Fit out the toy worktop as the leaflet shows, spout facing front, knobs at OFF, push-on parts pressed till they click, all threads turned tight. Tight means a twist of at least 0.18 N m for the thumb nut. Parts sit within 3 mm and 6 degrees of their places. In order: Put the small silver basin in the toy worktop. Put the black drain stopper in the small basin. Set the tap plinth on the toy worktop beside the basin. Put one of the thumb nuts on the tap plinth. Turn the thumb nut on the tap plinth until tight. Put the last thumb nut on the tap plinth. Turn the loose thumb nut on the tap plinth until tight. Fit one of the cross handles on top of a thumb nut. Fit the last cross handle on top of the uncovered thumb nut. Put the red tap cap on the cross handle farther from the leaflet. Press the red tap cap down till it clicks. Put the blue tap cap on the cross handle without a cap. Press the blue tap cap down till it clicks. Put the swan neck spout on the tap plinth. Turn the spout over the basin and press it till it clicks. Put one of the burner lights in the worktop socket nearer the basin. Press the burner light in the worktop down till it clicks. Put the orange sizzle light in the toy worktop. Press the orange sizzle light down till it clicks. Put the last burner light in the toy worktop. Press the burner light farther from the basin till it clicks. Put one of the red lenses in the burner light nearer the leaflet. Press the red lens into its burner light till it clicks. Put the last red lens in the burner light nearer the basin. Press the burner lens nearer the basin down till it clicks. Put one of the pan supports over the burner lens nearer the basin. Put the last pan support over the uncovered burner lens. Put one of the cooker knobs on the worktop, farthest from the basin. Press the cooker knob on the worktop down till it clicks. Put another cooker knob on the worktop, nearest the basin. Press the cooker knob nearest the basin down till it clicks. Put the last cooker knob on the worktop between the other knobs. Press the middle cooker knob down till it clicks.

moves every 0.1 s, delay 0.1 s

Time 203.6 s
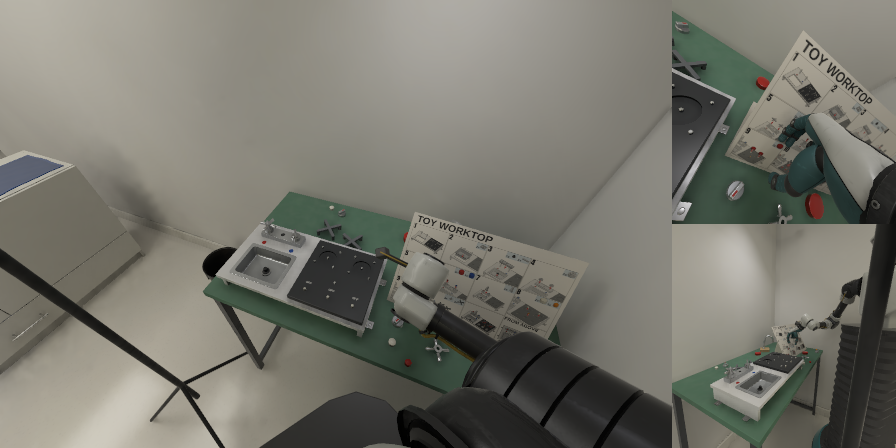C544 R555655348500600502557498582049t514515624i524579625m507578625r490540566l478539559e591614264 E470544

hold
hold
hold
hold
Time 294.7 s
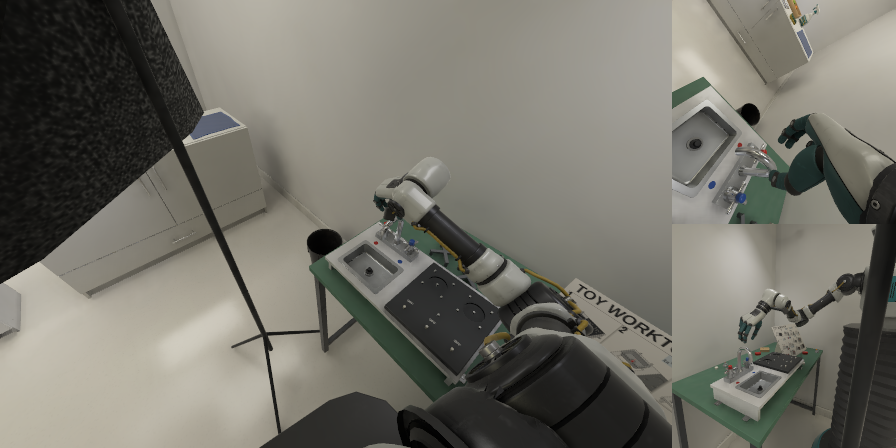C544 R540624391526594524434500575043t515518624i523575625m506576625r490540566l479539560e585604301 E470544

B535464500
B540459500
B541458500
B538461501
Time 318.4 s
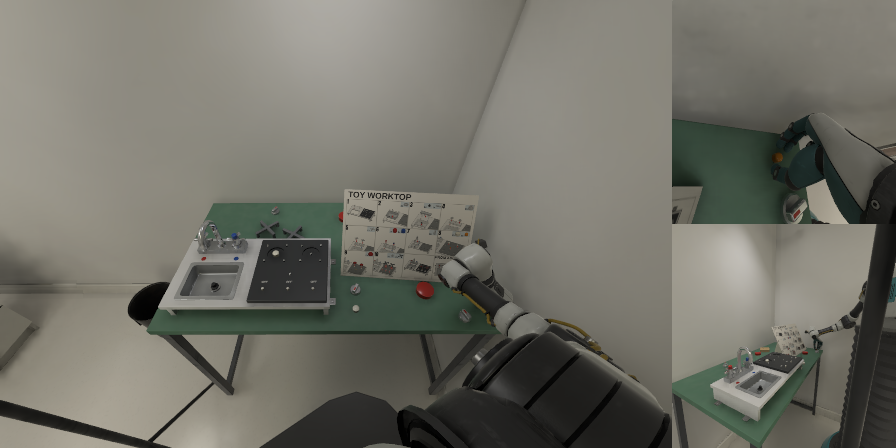C544 R615688347500600500589500454026t515526625i523567626m507568625r490540566l479540559e587611282 E470544

hold
R499498499r500500499
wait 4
R500497499
hold
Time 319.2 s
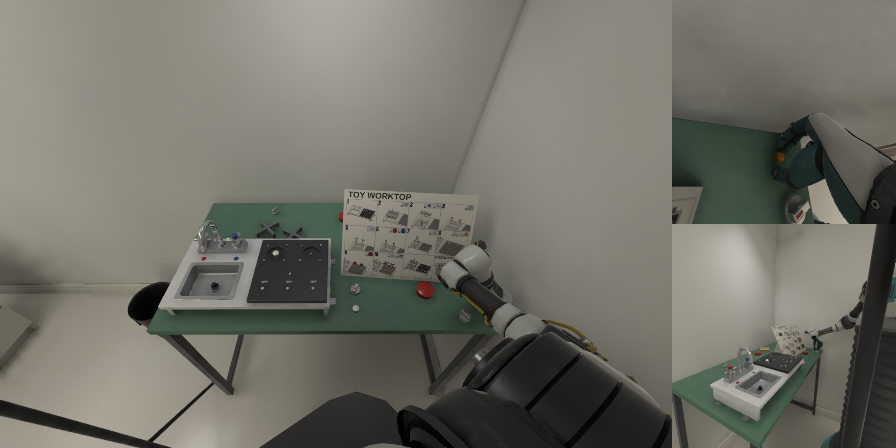C544 R615688347500600501589500454027t515526625i523567626m507568625r490540566l479539560e587611282 E470544

R500497499
hold
hold
R499498500t500507500i500493500m500495500
hold
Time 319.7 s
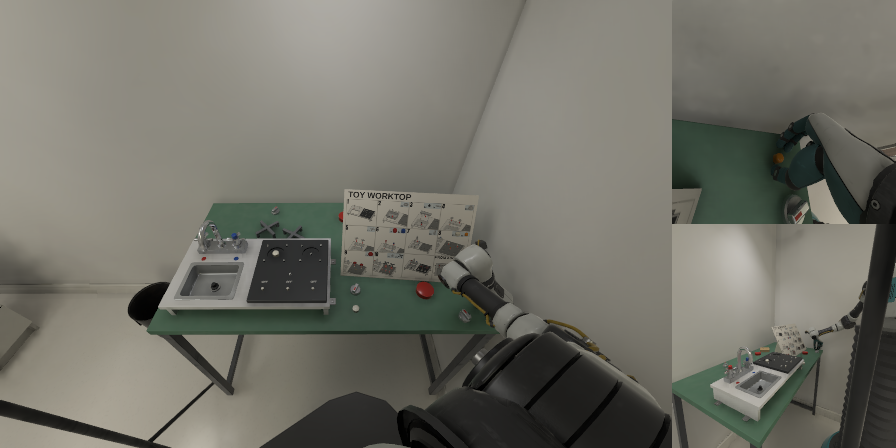C544 R616688347500600501589500454025t515527625i523566626m507567625r490540566l479539560e588611282 E470544

Ri500493500m500495500
Rt500506500i500493500m500494500
Rt500506500i500493500m500495500
Rt500506499i500492499m500494499
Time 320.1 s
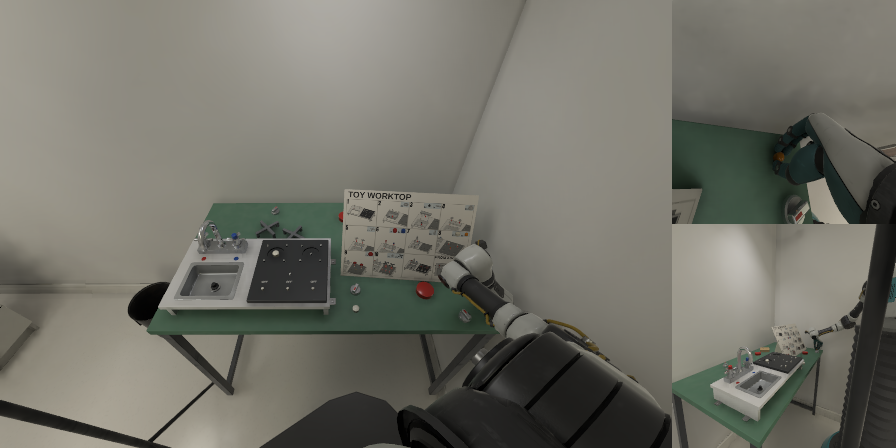C544 R616688347500600501589500454010t515534625i524558627m507560626r490540566l479539560e588611282 E470544

Rt500503499i500496499m500499500
Rt501507498i499495498m499497499l500500499
Rt502512496i499494498m499496498r500500498l500500497
Rt502515495i498493497m499494497r500500497l501500497
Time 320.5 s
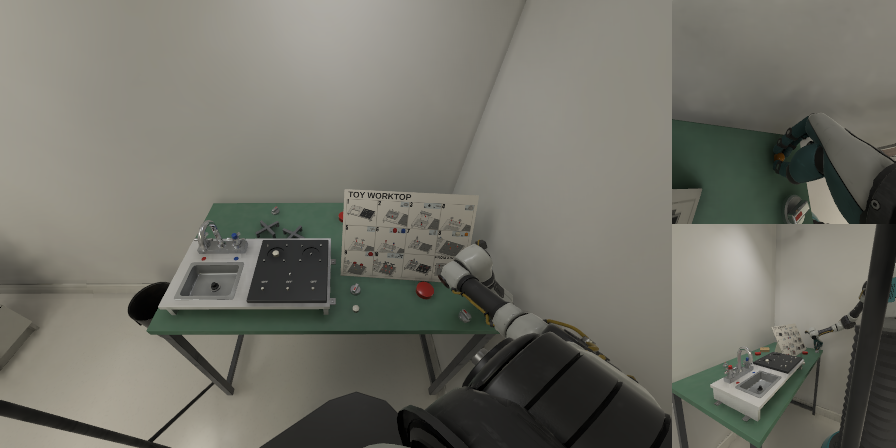C544 R616688347500600501589500454008t514535625i524555626m506558626r490540565l478539559e588611282 E470544

R499496499r500500497
R499493499t502513496i498492497r500500497l501501497
R499482500t502509497i499494498m500496498r500500497
R497465501500499500500r500500497
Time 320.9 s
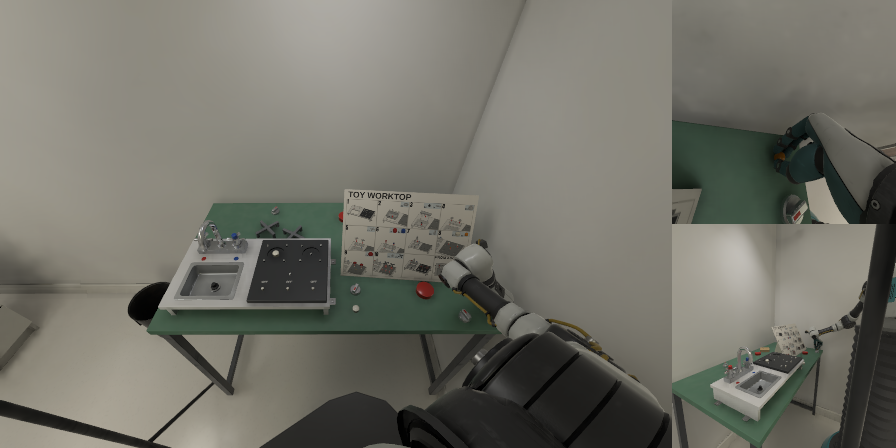C544 R616686347500600501589500454006t514536624i525555626m506558625r490540561l479540555e590609281 E470544

R487454503500493500500i498494498r500500497l500500498
R468454507499483500500t502510497l500500498
R450465511499473500500t502512497i498493498m500495498r500501497l500500498
R438478513499467500500t502513496i498492497m500494498l500501498
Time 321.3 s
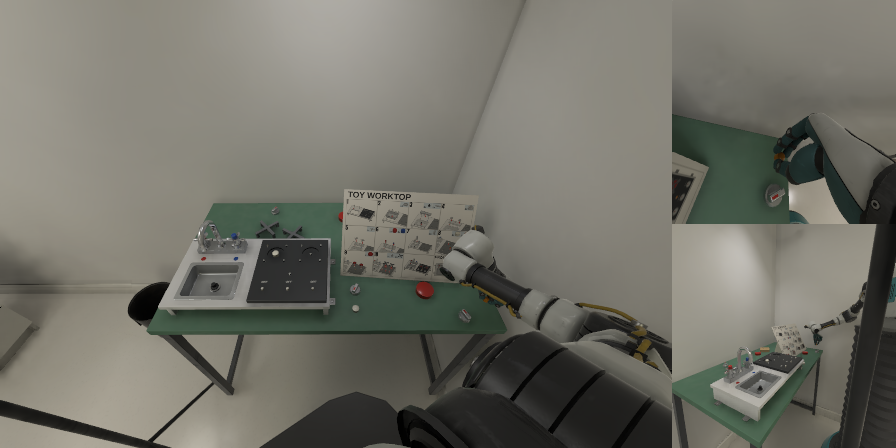C544 R605670350500600500596500472007t514536624i524555626m506558625r490540558l479540553e599598281 E470544

R433488514500464500500
R432493514500462500500r500501499
R433494513500461500500l500501499
R434495512500461500500r499501499
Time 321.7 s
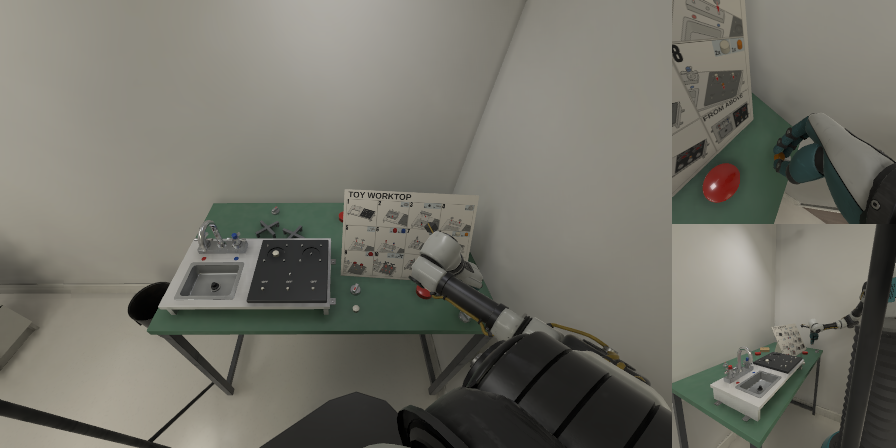C544 R581667355500600500598500521006t514536625i524555626m506558625r490541557l478541551e588613275 E470544

R434494511501461501500
R436495510501461500500
R438494509500461500500m500494497r500502499
R438495509500461500500
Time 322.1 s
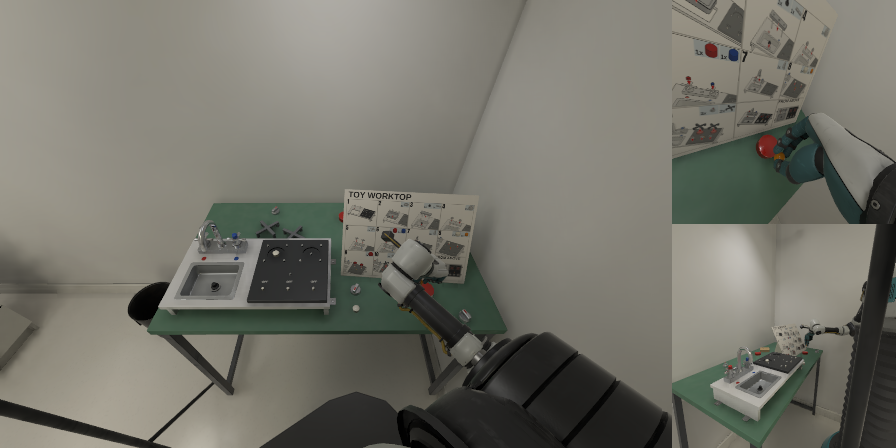C544 R556665359500600500574500567006t514536625i524555626m506558625r490542556l478542551e573626270 E470544

R440495508500461500500
R440495508500461500500
R439494508500460500500
R439495507500461501500
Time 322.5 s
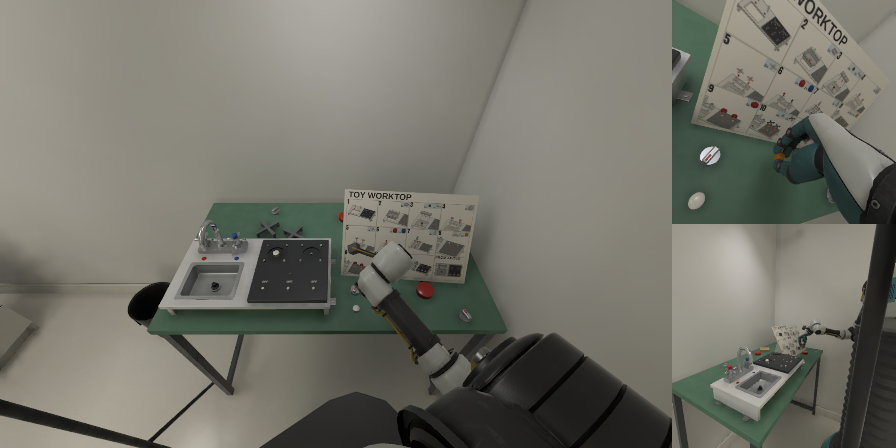C544 R533663363501600500531500595006t514536625i524555626m506558625r490543555l478542551e559632268 E470544

R438495507500461501500
R438495506500461501500
R437495506500461500500
R435495506500460500500
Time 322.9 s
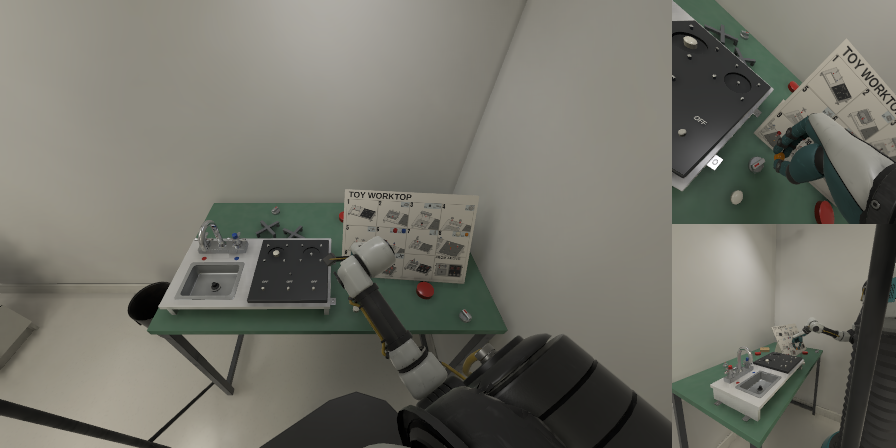C544 R509662365500600500479500598006t514536625i524555626m506558625r490543555l478542551e544634271 E470544

R434494505500461500500
R433494504500461501500
R433494503500462501500
R432495502500463500500
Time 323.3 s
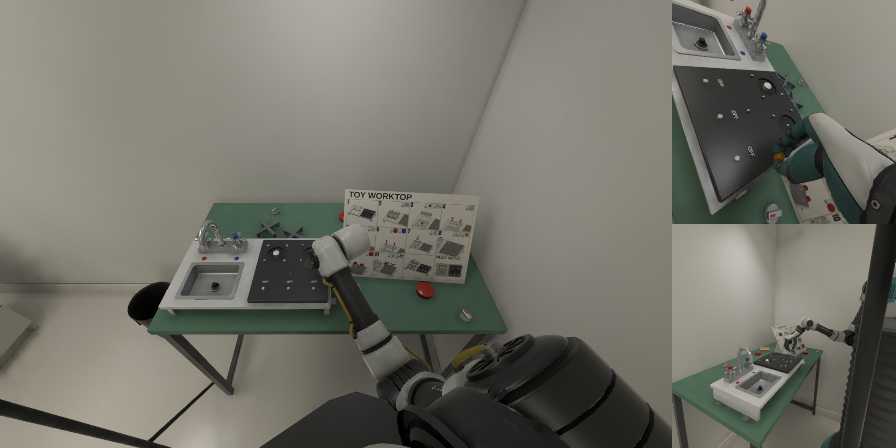C544 R484660368500600500434500575006t514536625i524555626m506558625r490543555l478542551e527632279 E470544

R439498500500468500500
R452503499500476500500
R471506498500485500500
Rt503511497m500495498
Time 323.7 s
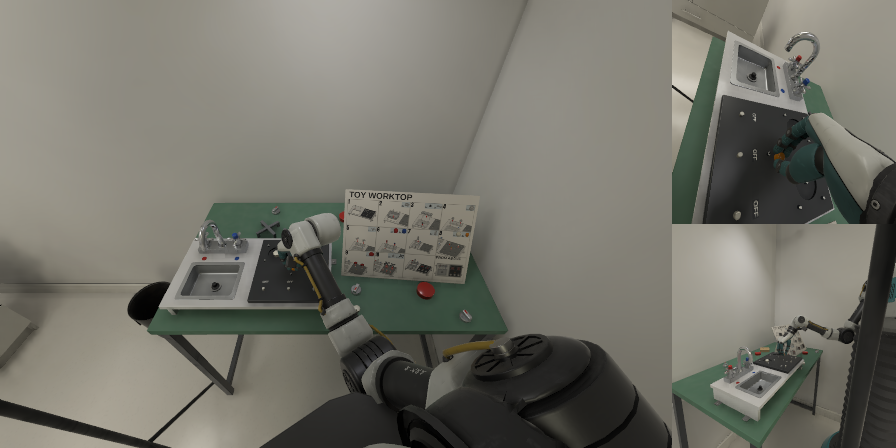C544 R465661368501600500412501548006t514536625i524555626m506558625r490543555l478542551e514627286 E470544

R497500498500498501500t503510497i498494498m500496498
Rr500500501
hold
hold
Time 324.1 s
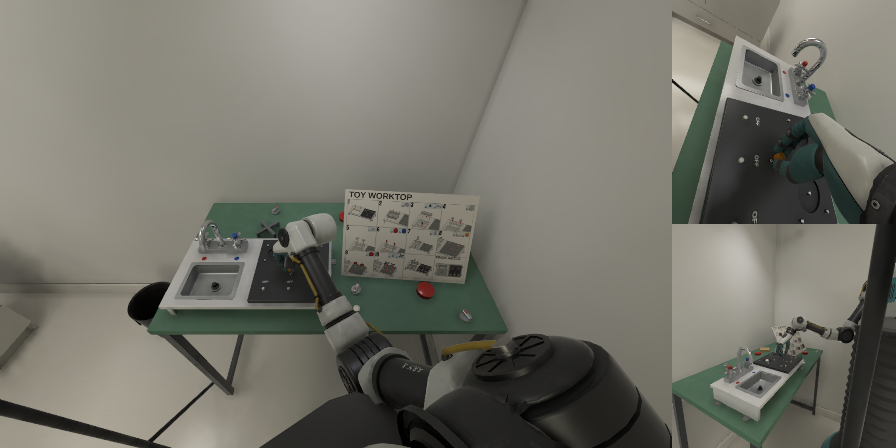C544 R464661368500600500411500546007t515535625i524556626m507558625r490543556l478542551e514627286 E470544

hold
R500499498
hold
hold
R500499499
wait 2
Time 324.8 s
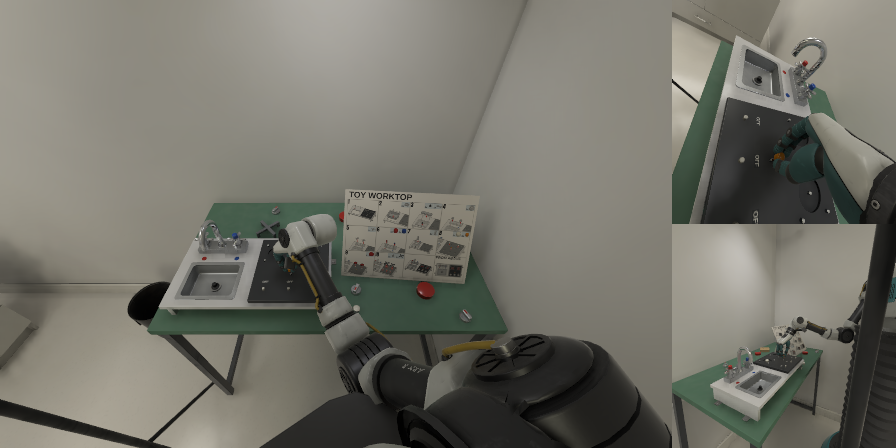C544 R464662368500600500411500546007t515535625i524556626m507558625r490543556l478542551e514627286 E470544

R500503498
R500508496t501508498m500497499l500500501
R500509496t501507498i499494498r500499501l501499501
R500505498i499495498r500499502l501499502
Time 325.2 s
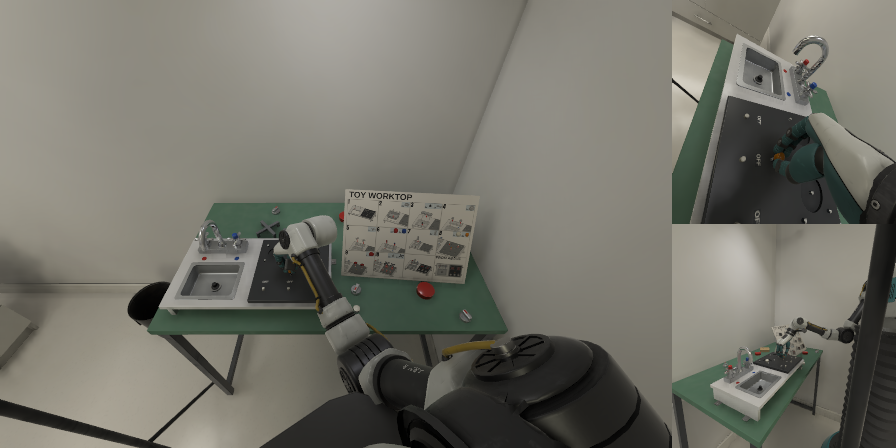C544 R464664367500600500411500546007t515535625i524556626m507558625r490543556l478542551e514627285 E470544

R500501499t502506498m500498499r500499502l501499502
Rr500499502l500499502
Ri499496499r500499502
Rl500500501
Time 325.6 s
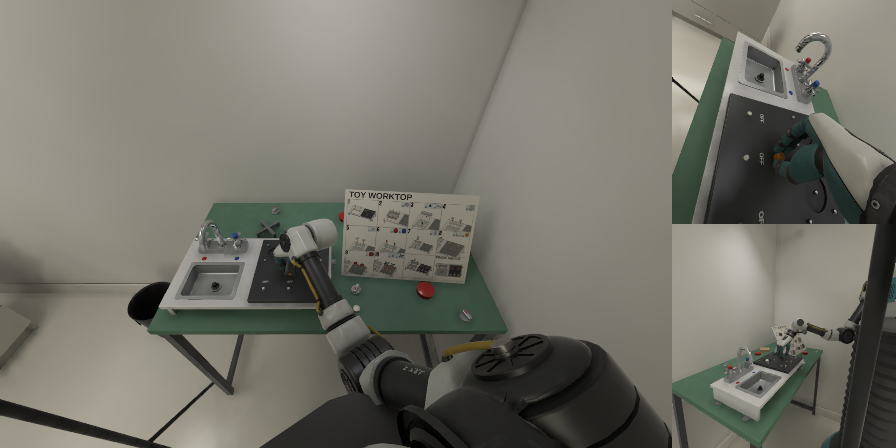C544 R464665367500600500411500546008t515535625i524555626m507558625r490542559l478540554e515628285 E470544

hold
hold
R500498499
hold
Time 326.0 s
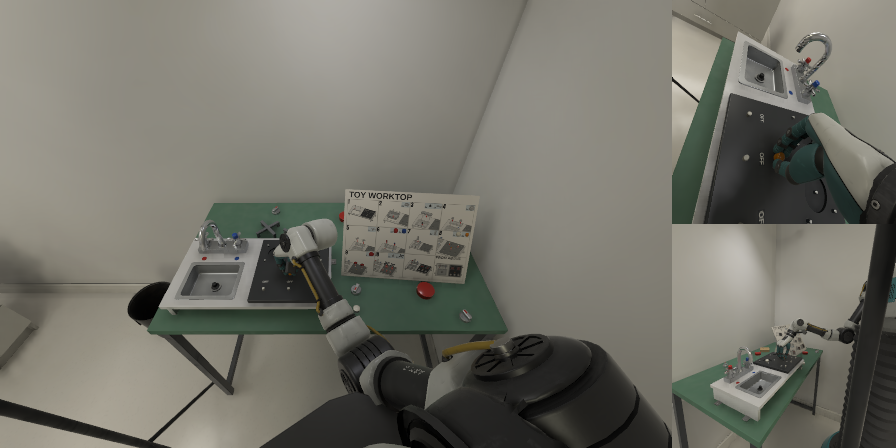C544 R464665367500600500411500546008t515535624i524556626m507559625r490541560l478540554e515628285 E470544

hold
hold
Rt500505499
Rt500502500i500499500m500499500
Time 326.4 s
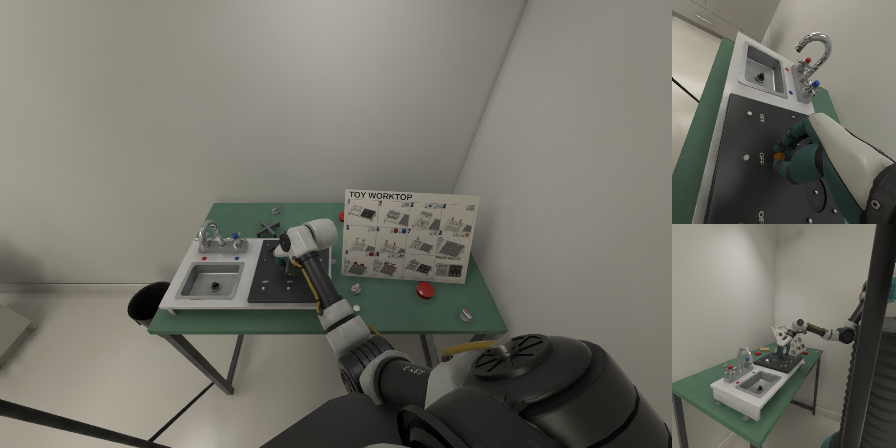C544 R464665367500600500411500546008t515535624i524556626m507559625r490541560l478540554e515627285 E470544

Rt500499500i500501500m500501500
Rt500497500i500504500m500503500
Rt500495500i500505500m500505500
Rt500487500i500517499m500514500r500500502l500500502
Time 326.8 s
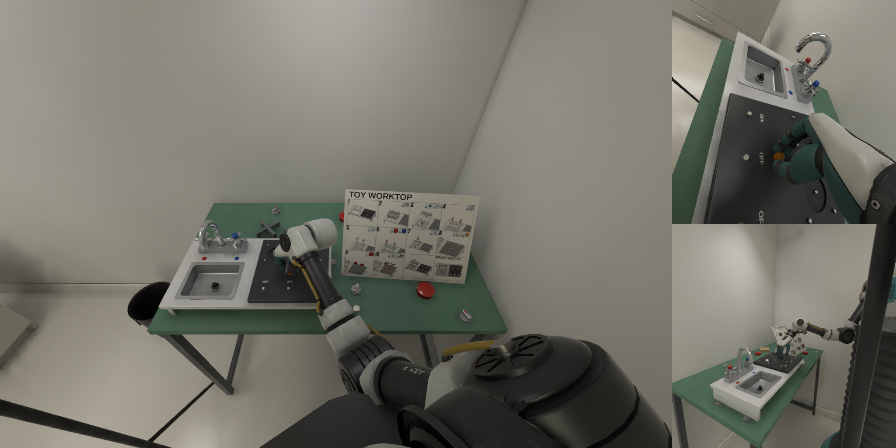C544 R464665367500600500411500546012t515533625i525558626m507561625r490541560l478540554e515627285 E470544

Rt500490500i499514499m500510500r500498503l501498503
R499498498t500494500i499509499r500498503
Ri499501500r500499503l501499503
Ri500499500m499499500
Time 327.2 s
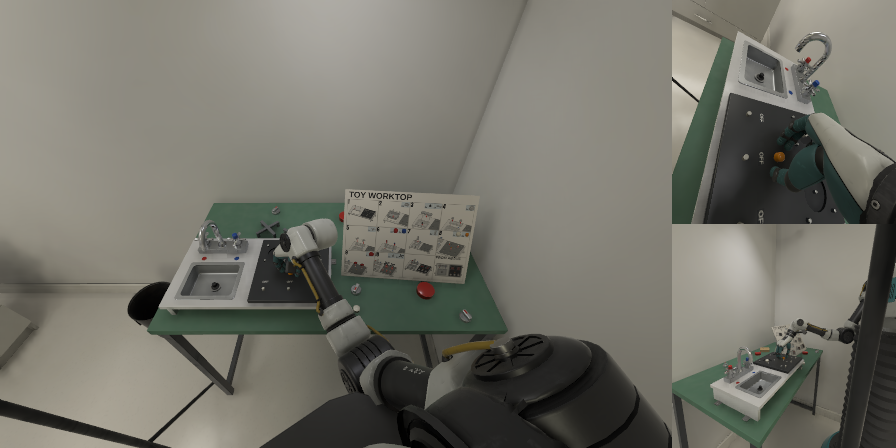C544 R464665367500600500411500546035t515523625i524572625m507571625r490539563l479539557e514628285 E470544

hold
Rr500501502l500500501
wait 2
R500497499
R500492499
R500487499
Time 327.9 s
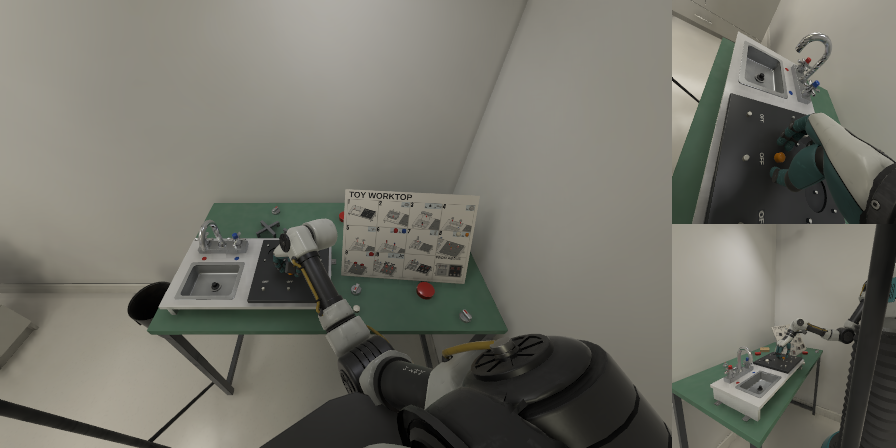C544 R464665367500600500411500546033t515523625i524571625m506570625r490541566l479539559e514627285 E470544

R499485499
R499487499
R499491499
R500495499
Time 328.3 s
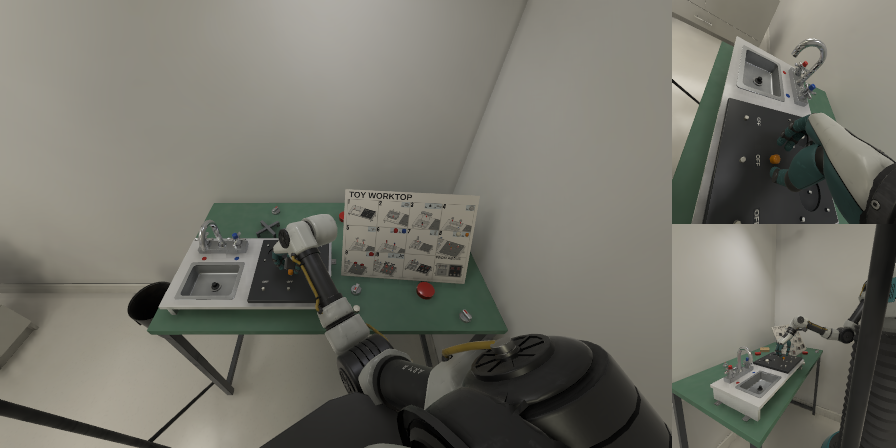C544 R464660367500600500411500546033t515523625i524571625m506570625r490541566l479539559e514627286 E470544

hold
hold
hold
Rt505502500i500504500m500501500
Rt529516497i502523499m501513503r500499504l500500501
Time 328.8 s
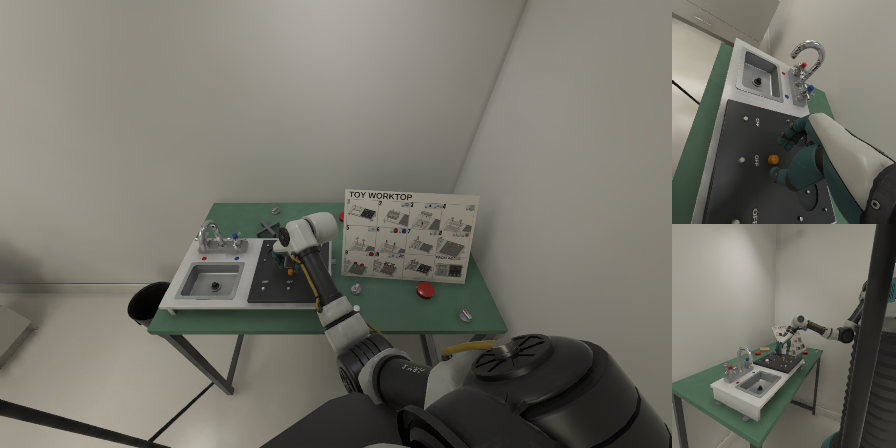C544 R464660367500600500411500546034t516523625i524572626m506571625r490541566l479539559e514627286 E470544

Rt548536485i503546492m500542502r498509534l500500514
Rt547554468i502556481m499560492r493551554l492522540
Rt521561456i501547475m498562478r493595533l482564537
Rt494551461i500524483m498538480r494595497l478581511
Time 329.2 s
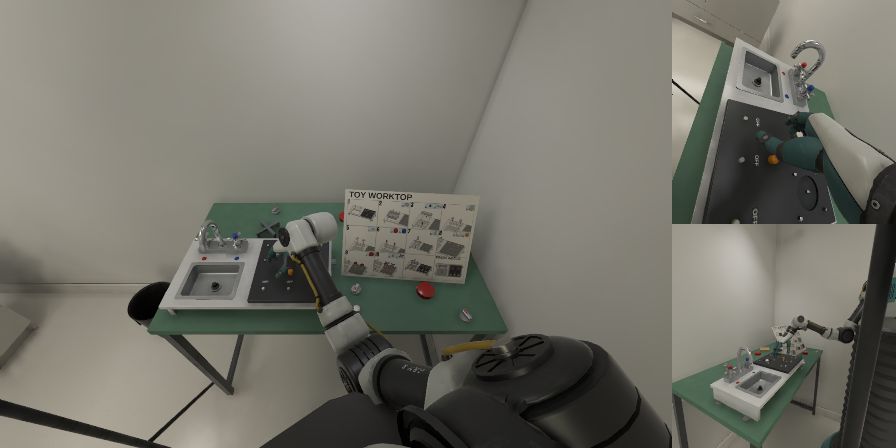C544 R464660367500600500411500546041t571574597i526630610m505630620r484586622l473559599e514627286 E470544

Rt487528478i500510492r498558476l486562488
Rt493508494i499495504m500502498l496525485
Rt499494507i498458518m500474515r500495504l501504496
Rt498483517i495415502m500420511r503446522l504477513
